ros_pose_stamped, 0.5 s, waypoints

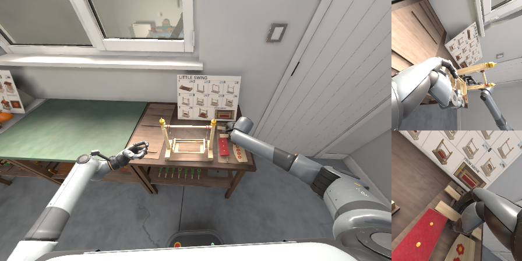R 655 -235 783, 0 0 -100, 100 -4 0, 26, tips 17 25 123, 25 68 125, 6 68 125, -13 40 65. L 483 211 902, -7 -98 16, -93 12 34, 17, tips 17 -23 107, 26 -69 109, 6 -44 74, -13 -41 66. Base. Camera 129 -3 1417, 67 -3 -74, -4 -100 0
right_pose: {position: {x: 0.6545, y: -0.2349, z: 0.7829}, orientation: {x: 0.723, y: 0.691, z: -0.001, w: 0.002}}
right_gripper: {position: 0.0265}
right_thumb: {thumb_x: 0.0169, thumb_y: 0.0248, thumb_z: 0.1234}
right_index: {index_x: 0.0254, index_y: 0.0679, index_z: 0.1246}
right_middle: {middle_x: 0.0056, middle_y: 0.0678, middle_z: 0.1245}
right_ring: {ring_x: -0.0131, ring_y: 0.0402, ring_z: 0.0647}
left_pose: {position: {x: 0.4827, y: 0.2113, z: 0.9022}, orientation: {x: 0.519, y: -0.389, z: 0.412, w: 0.640}}
left_gripper: {position: 0.0167}
left_thumb: {thumb_x: 0.0169, thumb_y: -0.0234, thumb_z: 0.1073}
left_index: {index_x: 0.0260, index_y: -0.0693, index_z: 0.1089}
left_middle: {middle_x: 0.0056, middle_y: -0.0438, middle_z: 0.0744}
left_ring: {ring_x: -0.0131, ring_y: -0.0407, ring_z: 0.0664}
base: {forward: 0.0000, left: 0.0000, turn_left: 0.000}

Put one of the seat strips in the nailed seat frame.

right_pose: {position: {x: 0.6583, y: -0.2351, z: 0.7938}, orientation: {x: 0.723, y: 0.691, z: -0.001, w: 0.002}}
right_gripper: {position: 0.0115}
right_thumb: {thumb_x: 0.0178, thumb_y: 0.0350, thumb_z: 0.1213}
right_index: {index_x: 0.0244, index_y: 0.0609, index_z: 0.1236}
right_middle: {middle_x: 0.0056, middle_y: 0.0618, middle_z: 0.1225}
right_ring: {ring_x: -0.0132, ring_y: 0.0403, ring_z: 0.0589}
left_pose: {position: {x: 0.4825, y: 0.2111, z: 0.9024}, orientation: {x: 0.519, y: -0.389, z: 0.413, w: 0.639}}
left_gripper: {position: 0.0168}
left_thumb: {thumb_x: 0.0170, thumb_y: -0.0228, thumb_z: 0.1072}
left_index: {index_x: 0.0262, index_y: -0.0692, index_z: 0.1094}
left_middle: {middle_x: 0.0056, middle_y: -0.0438, middle_z: 0.0745}
left_ring: {ring_x: -0.0133, ring_y: -0.0406, ring_z: 0.0659}
base: {forward: -0.0001, left: 0.0000, turn_left: 0.000}
